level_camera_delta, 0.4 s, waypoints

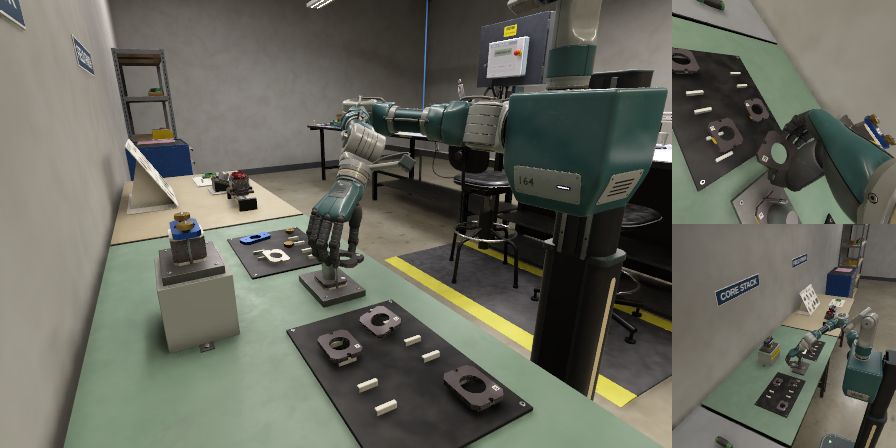R 4 274 661, -3 100 -3, -52 -4 -85, 51, tips 15 13 124, 21 79 125, 4 79 125, -13 78 122, -28 75 109. Base. Camera 390, -1 31 95, 100 3 0

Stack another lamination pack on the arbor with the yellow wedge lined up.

R470508599501560495485t499515498i500494499m500493499r500497499l500500500 B500500500
